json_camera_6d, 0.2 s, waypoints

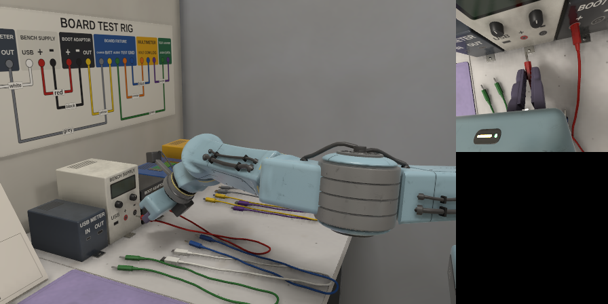R -162 134 848, -64 62 46, 42 -22 88, 9. Base. Camera 393, 0 -97 -24
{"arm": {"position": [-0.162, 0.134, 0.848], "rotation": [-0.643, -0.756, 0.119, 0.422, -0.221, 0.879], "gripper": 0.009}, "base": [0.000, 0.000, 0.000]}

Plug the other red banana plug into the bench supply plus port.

{"arm": {"position": [-0.166, 0.140, 0.850], "rotation": [-0.642, -0.757, 0.118, 0.420, -0.219, 0.880], "gripper": 0.000}, "base": [0.000, 0.001, 0.000]}
